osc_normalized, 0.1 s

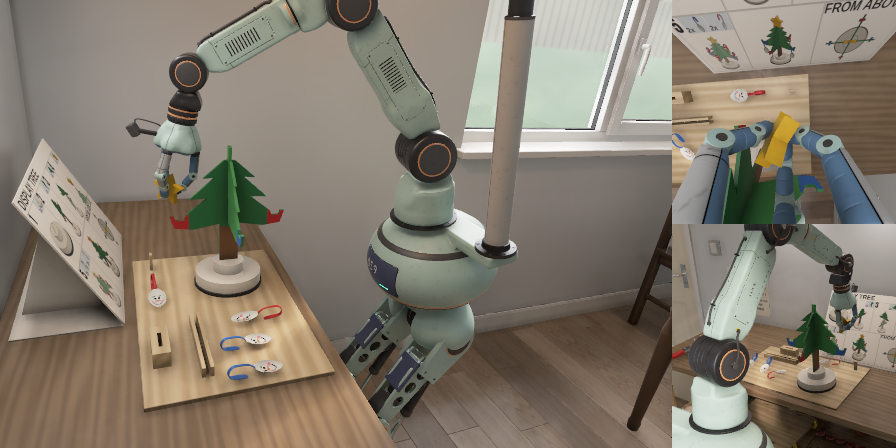R 534 -116 992, 18 -2 -98, -59 -80 -9, 8, tips 0 -22 147, 5 5 146, -6 5 145. Base. Camera 666 949 1372, -42 -82 -39, -90 42 9

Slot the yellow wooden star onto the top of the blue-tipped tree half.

[-0.039, 0.026, 0.113, -0.060, -0.046, 0.220, 0.93, 0.000, 0.000, 0.000, 0.000, 0.000, 0.000, 0.000, 0.000, 0.000, 0.000, 0.000, 0.000]
